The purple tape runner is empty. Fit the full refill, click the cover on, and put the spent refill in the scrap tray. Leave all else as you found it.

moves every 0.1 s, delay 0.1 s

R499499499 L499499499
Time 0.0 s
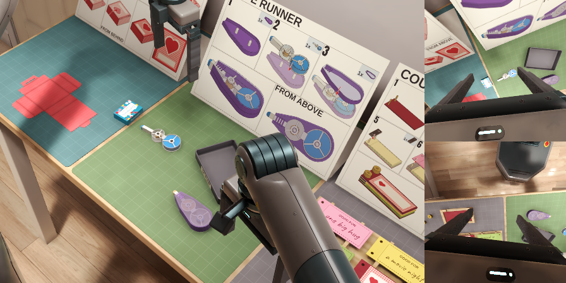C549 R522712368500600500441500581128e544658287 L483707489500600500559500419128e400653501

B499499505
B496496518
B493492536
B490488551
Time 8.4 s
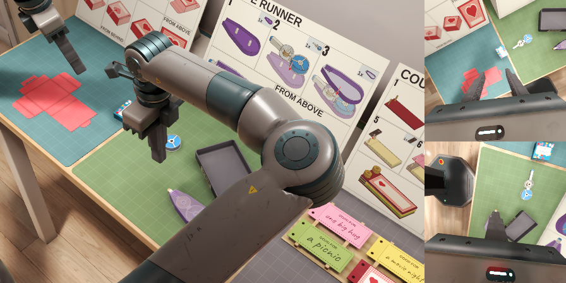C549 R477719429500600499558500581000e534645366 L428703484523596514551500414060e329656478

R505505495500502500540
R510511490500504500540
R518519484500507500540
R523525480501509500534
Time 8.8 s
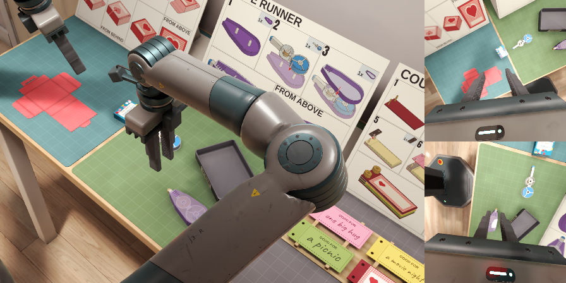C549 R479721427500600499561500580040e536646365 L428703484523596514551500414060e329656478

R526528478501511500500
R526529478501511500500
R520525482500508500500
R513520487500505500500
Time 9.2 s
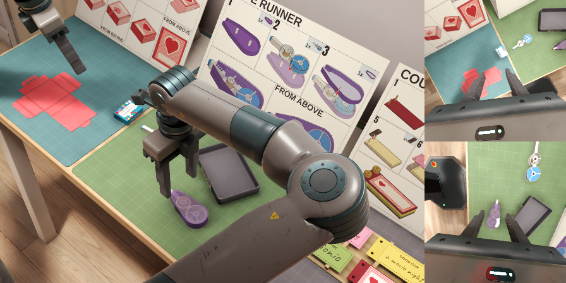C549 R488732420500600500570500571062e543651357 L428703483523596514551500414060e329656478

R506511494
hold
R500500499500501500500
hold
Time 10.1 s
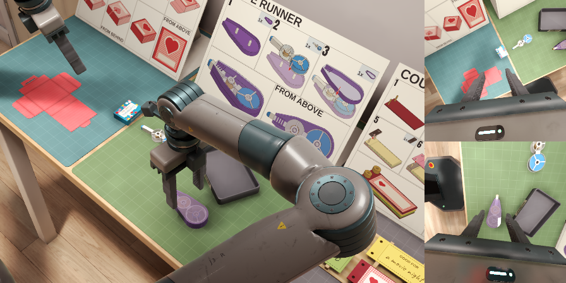C549 R491736418500600500573500568062e546655354 L428703483523596514551500414060e329656478

R498517500
R498522500
R499521500
R500515500
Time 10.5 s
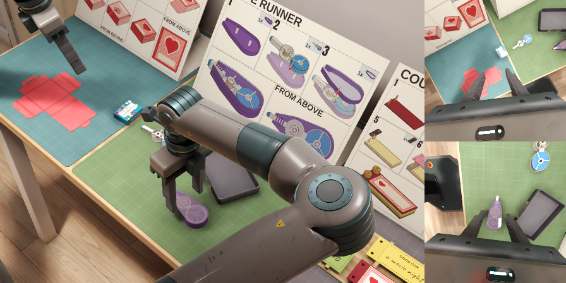C549 R490741418500600500573500569062e546656355 L428703483523596514551500414060e329656478

R500510499
hold
hold
hold
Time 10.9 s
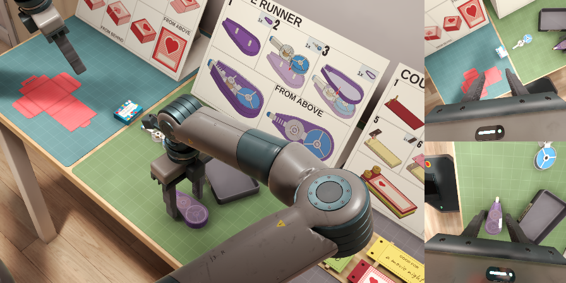C549 R490745418500600500573500569062e546659356 L428703483523596514551500414060e329656478

R500499499500500500460
R500499499500500500460
R500499499500500500460
R499499499500500500490
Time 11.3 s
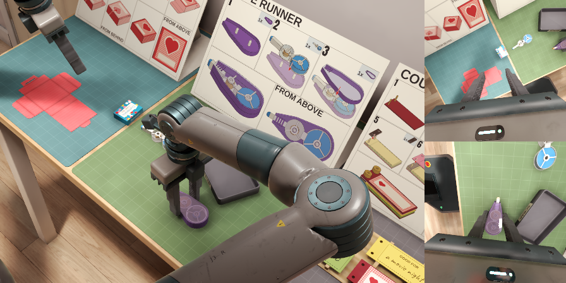C549 R490745418500600500573500569043e546659356 L428703483523596514551500414060e329656478

R499499499500500500490
R500499499500500500490
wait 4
R499489499 L502492498501504499500
R498477500 L504484496501509497500
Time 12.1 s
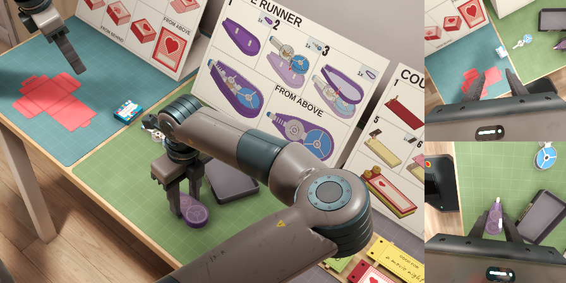C549 R490745418500600500573500569043e546659356 L428703483523596514551500414060e329656478

R493463505500497500500 L507472494502516495500
R486456510500493500500e486477510 L508464493503521494500
R476454519500488499500e479474520 L510458492503524492500
R469456524500485499500e474476528 L511456491502526492500
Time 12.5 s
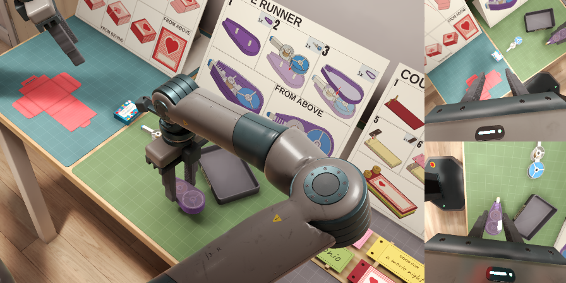C549 R487733421500600500569500572043e544654357 L430693482531594511533500406060e328655478

R464458528500483500500e471480532 L511458489501527491500
R463459528500483500500 L510462488501527491500
R464459528500483500500 L509471486500527491500
R463459528501483500500 L508478484499526490500
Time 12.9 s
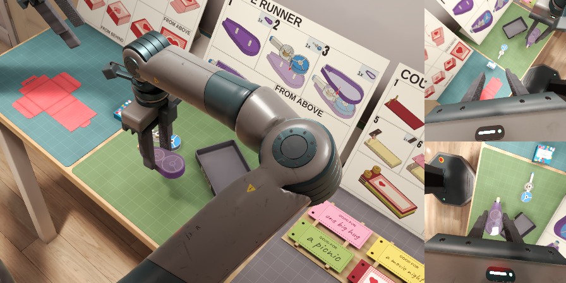C549 R475718431500600500553500585043e534645367 L434679478543590499500499400060e328654477

R464459529501483501500 L508488482498520485500
R464460528501483500500 L508497481496512480500e473526500
R467468526500484500500 L506508479495505475500e459538497
R471479521500486500500 L505516478493501473500e451545493
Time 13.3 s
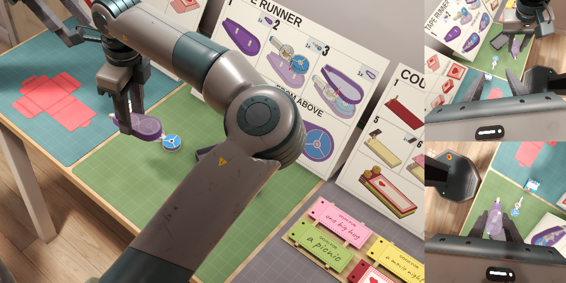C549 R462703441500600500534500594043e521640378 L437675473558580486477499403060e325660478

R481496514500491500500 L504527476493500472500e446550488
R492510506 L503534475492500472500e446552483
R498512501 L502538473492500472500e448552479
R500507498501500501500 L500538473492500472500e452547476
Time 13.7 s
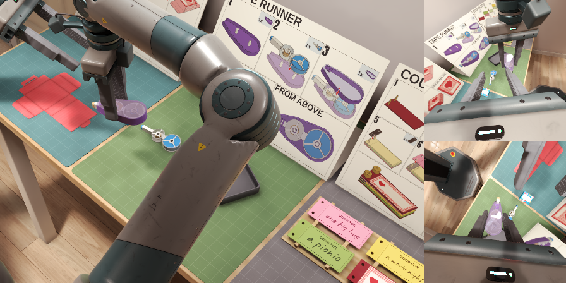C549 R455703446500600499524500597043e514639384 L439685465581555480477499403060e307675474

L499534476493500474500
L498530479494500477500
R501499499 L499526482495500480500
L499522486496500484500
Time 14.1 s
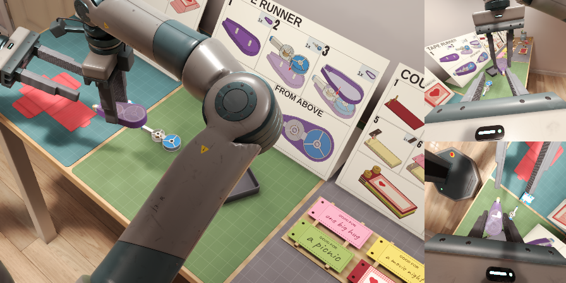C549 R455704446499600500524500597043e515640384 L438697457594526477476499403060e293690466

L500518488497500488500
L500514490497500490500
L500513490497500490500
L499512491498500491500
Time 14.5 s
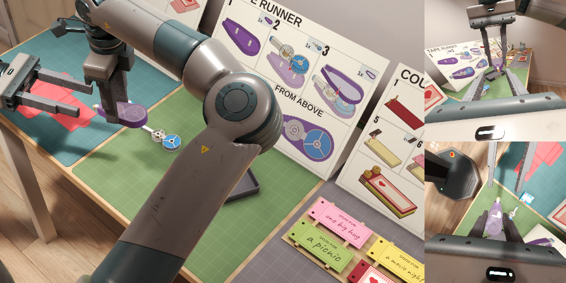C549 R455704446499600500524500597043e515640384 L438704453597510476476499403060e289699463

L499511492498500492500
L500507494499500494500
hold
L500500497
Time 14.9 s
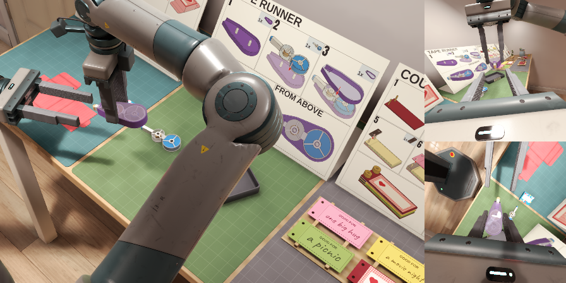C549 R455704446499600500524500597043e515640384 L438708451597501476476499403060e288709460

hold
L500499498
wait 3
L501498497
R501499498
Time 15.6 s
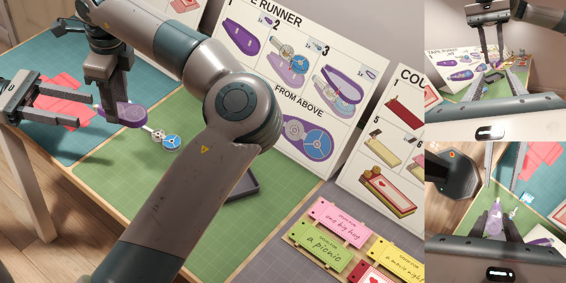C549 R455704446499600500524500597043e515640384 L438708451597500476476499403060e288711460

hold
hold
hold
L502499498
L511499496
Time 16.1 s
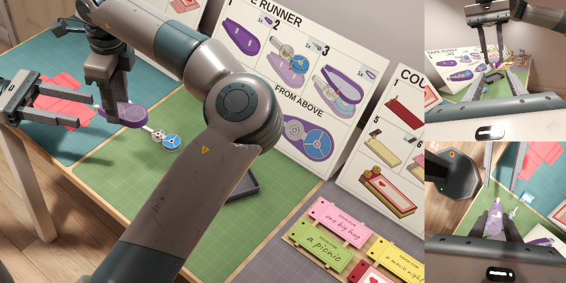C549 R456704446499600500524500597043e515640384 L438708451597500476476499403060e288710460

L523499493
L533499491
L538499489
L538499489
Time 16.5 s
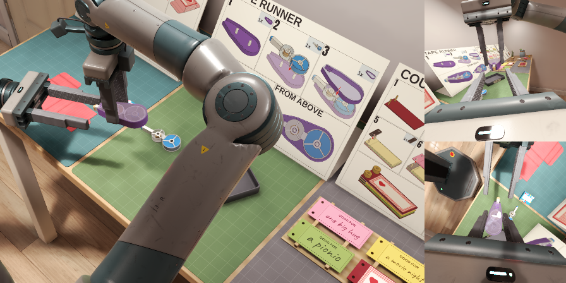C549 R456704446500600500524500597043e515640384 L444708449597500476476499403060e294711465

L534499490
L524499492
L515499495
L507499497
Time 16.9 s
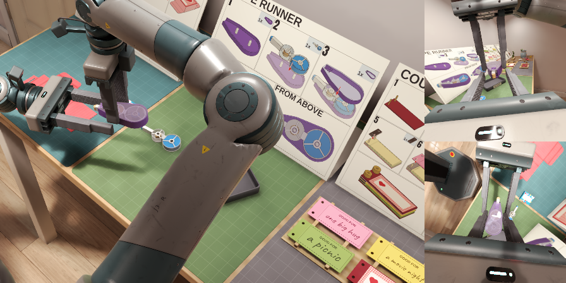C549 R456704446499600500524500597043e515640384 L457708446597500476476499403060e307706474

hold
hold
L501499498500500500460
L501499498500500500460
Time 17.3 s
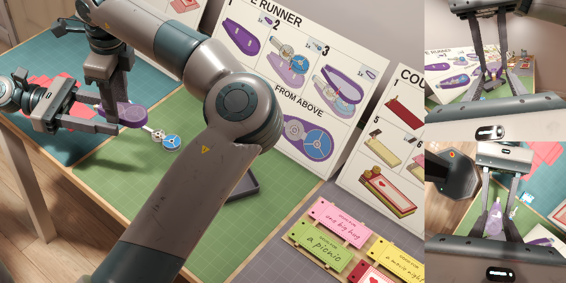C549 R456704446499600500524500597043e515640384 L458708446597500476476499403060e309705475

L500499498500500500460
L500499499500500500490
L500499499500500500490
L500499499500500500490
hold
R500499498
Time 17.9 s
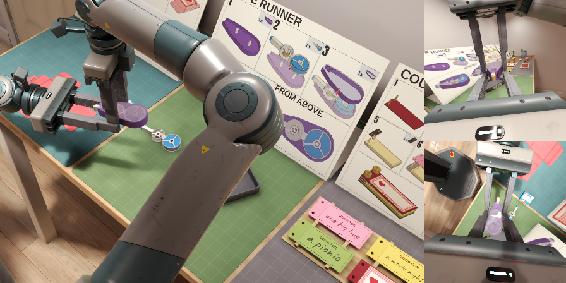C549 R456704446499600500524500597043e515640384 L458708446597500476476499403043e309705475

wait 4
R500498498
R500497498
R500496498
R500495498
R500493498
R500490498
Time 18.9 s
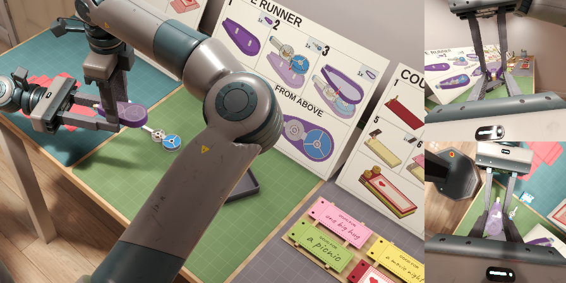C549 R456703446500600500524500597043e514640384 L458708446597500476476499403043e309705475

R500485498
R500484499
R500488499
R501493499
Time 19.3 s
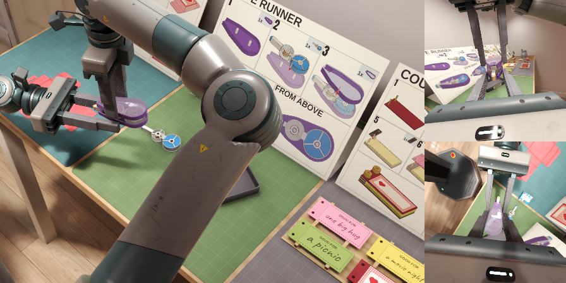C549 R455699446499600500524500597043e513638384 L458708446597500476476498403043e309705475

hold
hold
R500499498
R500499496
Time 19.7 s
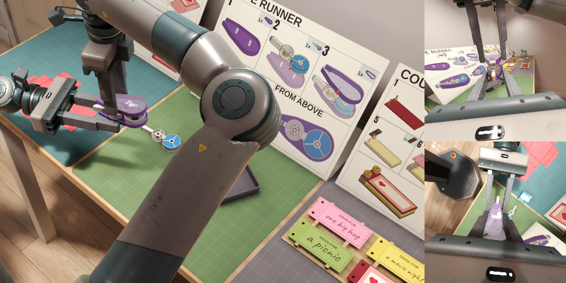C549 R456698446499600500524500597043e513638384 L458708446597500476476498403043e309705475

R498499487
R497500475e508494489
R497502458500499500500
R500507445
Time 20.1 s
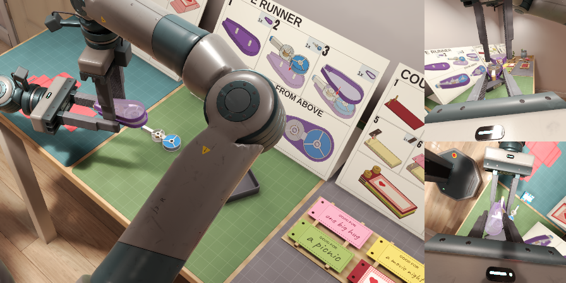C549 R455698441500600501524499597043e515637382 L458708446597500476476498403043e309705475

R508518442499498500500
R519529447
R529541460
R536547471499499500500e537529476 L501499499
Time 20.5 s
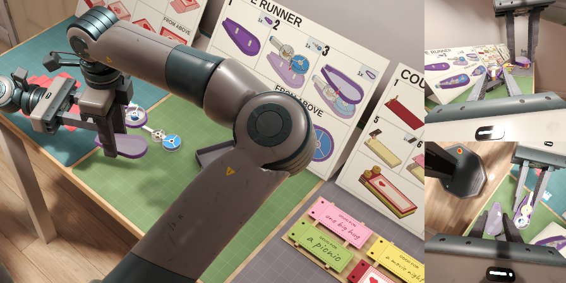C549 R459705422500600501522499598043e525637372 L458708446597500476476498403043e309705475

R539551479e535533477
R540551481500498500500e532534477
R540551482e531537476
R539551483e529537476
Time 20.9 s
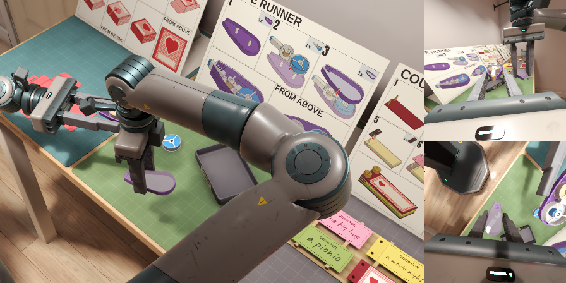C549 R473724415500600500521500598043e537647363 L458708446597500476476498403043e309705475

R532548486500499500500e523535481
R524544490e516530487
R513535494
R506527497
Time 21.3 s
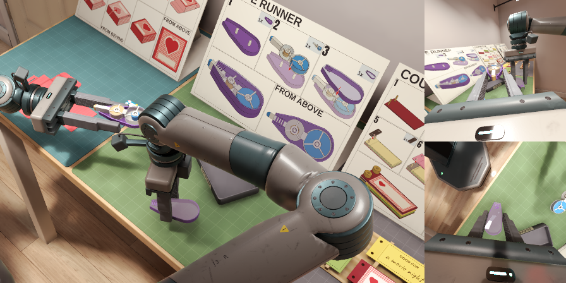C549 R484742411499600500519500598043e547662355 L459708446597500476476498403043e309705475

R501517498
R500510499500500500517
hold
hold
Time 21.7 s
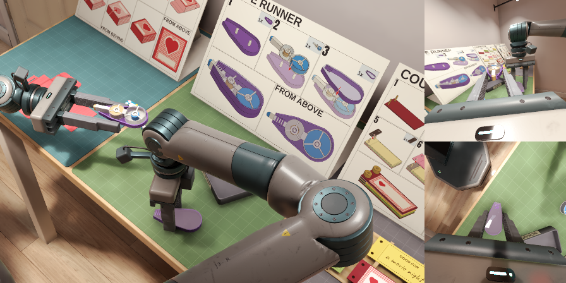C549 R484747410500600500519500598058e548665356 L459708446597500476476498403043e309705475

hold
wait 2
R499487500
R498474502
R494457510
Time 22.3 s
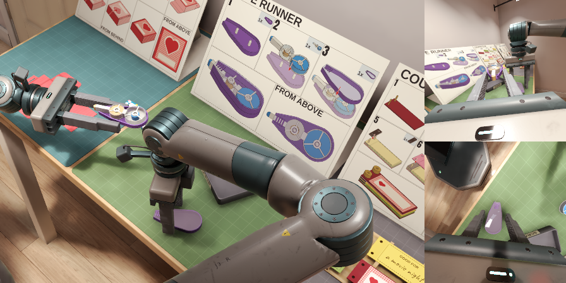C549 R484745411500600500519500598060e548664356 L459708446597500476476498403043e309705475

R489448518500501500508e485469511
R485442524
R483440526500502499500
R483440527
